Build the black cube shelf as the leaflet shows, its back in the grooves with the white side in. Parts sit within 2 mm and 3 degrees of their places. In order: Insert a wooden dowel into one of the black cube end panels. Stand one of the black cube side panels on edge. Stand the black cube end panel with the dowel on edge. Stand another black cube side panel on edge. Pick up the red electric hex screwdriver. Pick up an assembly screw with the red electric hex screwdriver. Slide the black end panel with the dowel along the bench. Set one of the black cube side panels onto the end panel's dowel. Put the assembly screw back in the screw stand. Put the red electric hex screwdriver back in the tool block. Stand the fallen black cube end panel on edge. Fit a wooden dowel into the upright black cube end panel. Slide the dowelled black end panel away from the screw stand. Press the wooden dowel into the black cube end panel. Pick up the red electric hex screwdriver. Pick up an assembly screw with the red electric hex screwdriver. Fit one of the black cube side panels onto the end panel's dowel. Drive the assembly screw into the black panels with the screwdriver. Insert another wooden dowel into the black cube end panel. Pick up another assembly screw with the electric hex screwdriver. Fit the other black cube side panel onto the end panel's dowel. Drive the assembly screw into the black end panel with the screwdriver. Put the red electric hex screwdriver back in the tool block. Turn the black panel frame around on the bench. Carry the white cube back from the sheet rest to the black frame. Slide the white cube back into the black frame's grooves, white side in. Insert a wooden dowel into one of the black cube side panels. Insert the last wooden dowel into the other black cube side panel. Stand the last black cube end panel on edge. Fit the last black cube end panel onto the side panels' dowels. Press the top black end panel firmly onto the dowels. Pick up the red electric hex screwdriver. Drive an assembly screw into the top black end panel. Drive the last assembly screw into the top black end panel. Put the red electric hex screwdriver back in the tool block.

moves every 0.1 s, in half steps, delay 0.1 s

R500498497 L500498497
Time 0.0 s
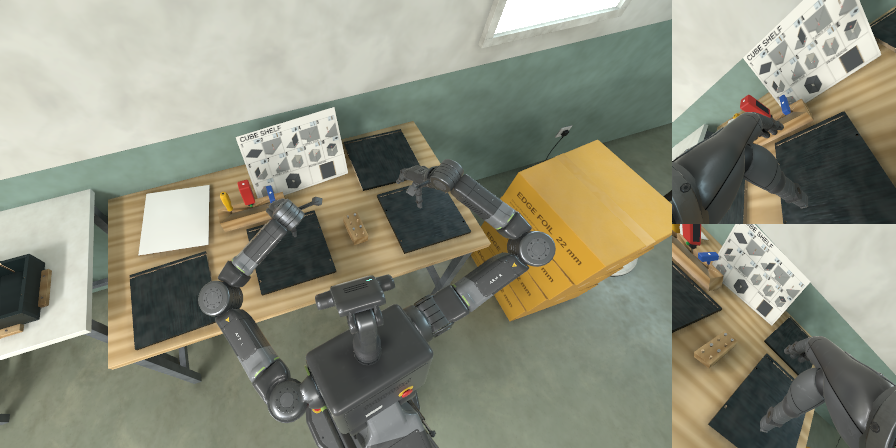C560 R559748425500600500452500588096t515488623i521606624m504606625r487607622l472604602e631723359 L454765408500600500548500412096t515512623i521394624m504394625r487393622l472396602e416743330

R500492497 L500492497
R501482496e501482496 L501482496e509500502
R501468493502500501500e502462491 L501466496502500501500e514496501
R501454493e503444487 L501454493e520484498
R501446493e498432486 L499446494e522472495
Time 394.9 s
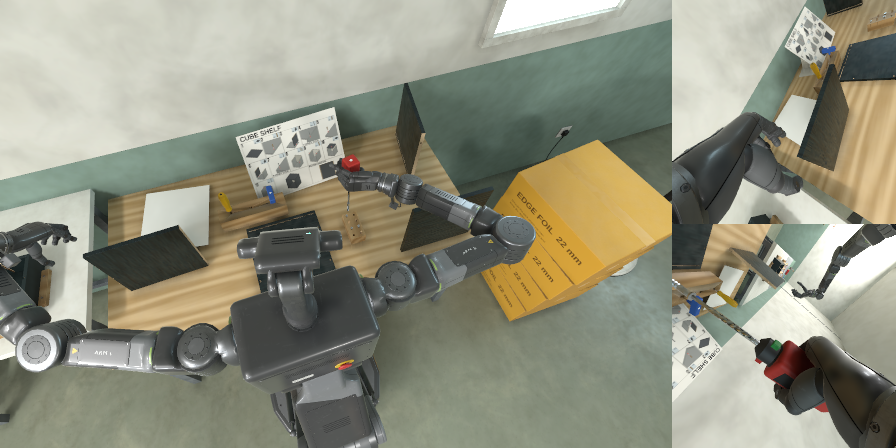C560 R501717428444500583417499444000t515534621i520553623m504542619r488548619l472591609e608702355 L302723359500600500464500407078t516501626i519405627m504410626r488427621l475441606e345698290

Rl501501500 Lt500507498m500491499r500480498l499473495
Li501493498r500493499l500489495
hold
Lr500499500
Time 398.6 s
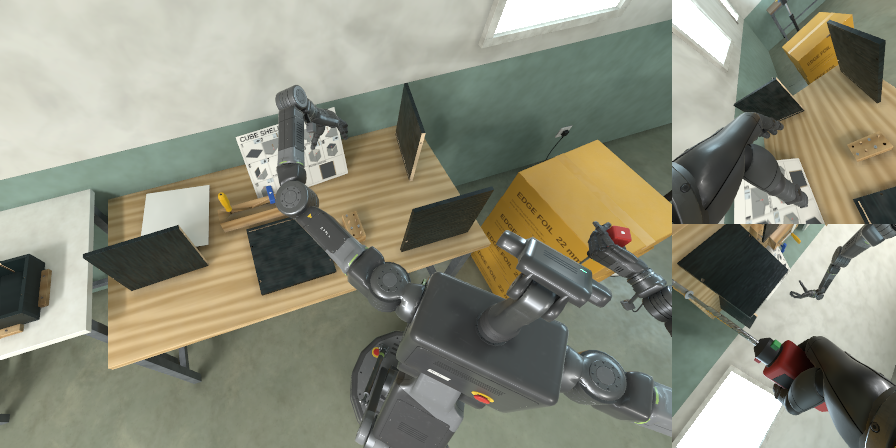C560 R685717367522500598402500522000t516533621i523553623m505540615r488549620l473591608e703702241 L498724464500600500408500462096t515512623i521394624m504394625r487393622l472396602e471698382

B524458441
B521464449
Ri497481491r500495498l500499500 B517471458
B513478468
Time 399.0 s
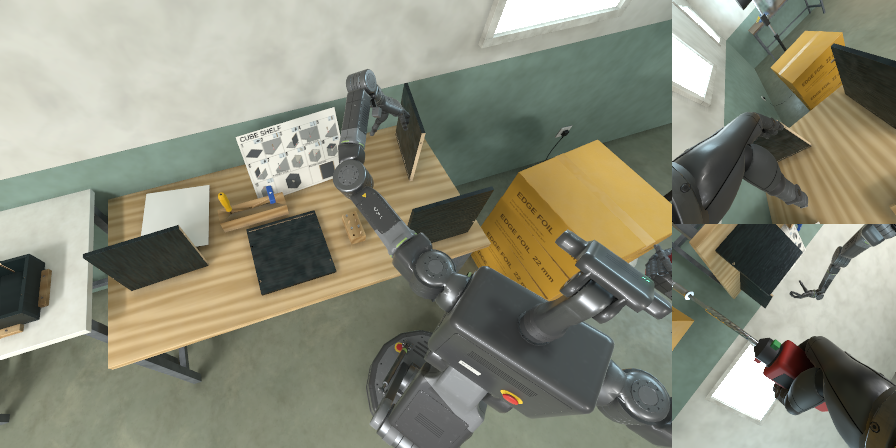C560 R715717348537500593407499537000t516533621i523554624m505540615r489548620l473592608e712702220 L547723475500600500403500477096t515512623i521394624m504394625r487393622l472396602e508698399

Rl500498501 B509485479
B504493490
B504502496
Rr501495498l499500500 B510513496
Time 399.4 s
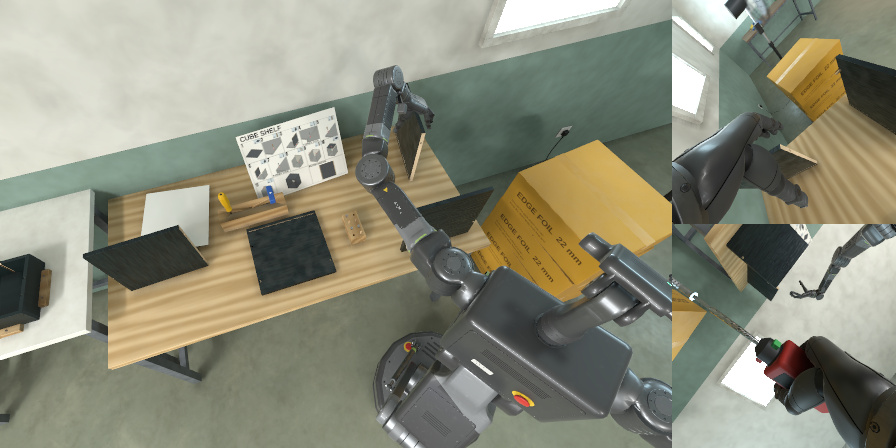C560 R724717341542500591409499542000t516534621i519553623m505540615r488547620l473591609e715702212 L563723476500600500402500482096t515512623i521394624m504394625r487393622l472396602e524698404

Rl500501499 B520524492
B529534488
B536542486
B540547484
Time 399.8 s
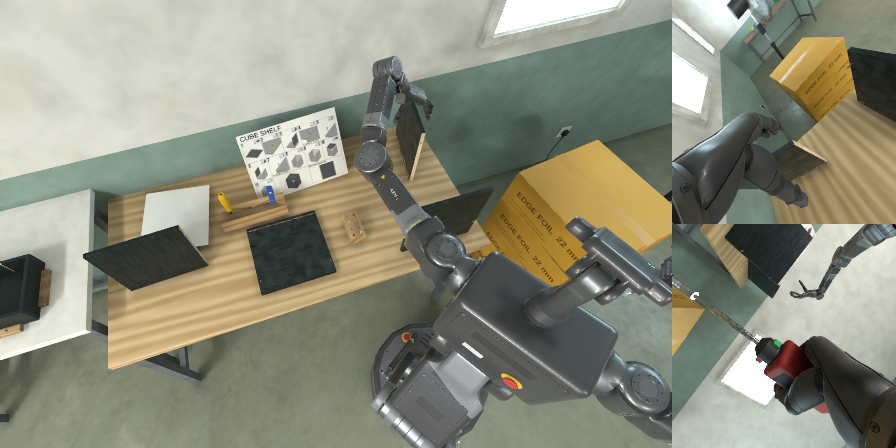C560 R722716351545499589411500545000t516533621i519553623m505539615r488547620l472590609e712702221 L564723490500600501401500485096t515512623i521394624m504394625r487393622l472396602e525698417

B541549483
B539546484
B535542486
B529534489
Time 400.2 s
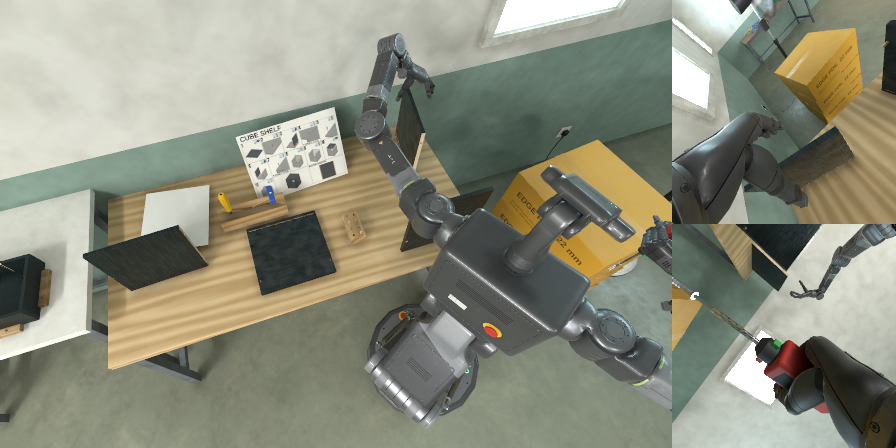C560 R720717372549500587413500549000t516533621i519553623m505539615r488547620l472590609e704702241 L569724519500600500401500490096t515512623i521394624m504394625r487393622l472396602e526698445

B520524492
Rt500529488l500503499 B510512495
hold
hold
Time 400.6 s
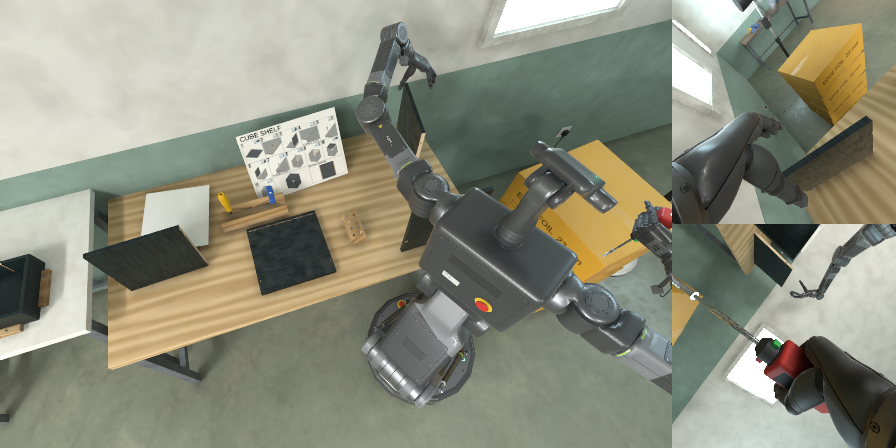C560 R720717382551500586414500551000t516533621i519553623m505539615r488547620l472590609e699702252 L572724531500600499400500492096t515512623i521394624m504394625r487393622l472396602e527698461

hold
hold
hold
hold
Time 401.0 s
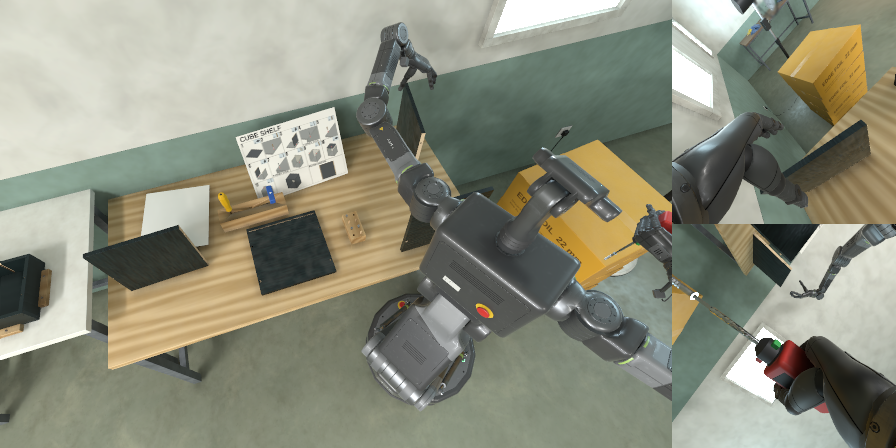C560 R720716379551499586414500551000t516533621i519553623m505539615r488547620l472592608e700702252 L572723528500600500400500492096t515512623i521394624m504394625r487393622l472396602e527698461

hold
hold
hold
L504510495t500492501i500503501m500504500r500503500l500502501
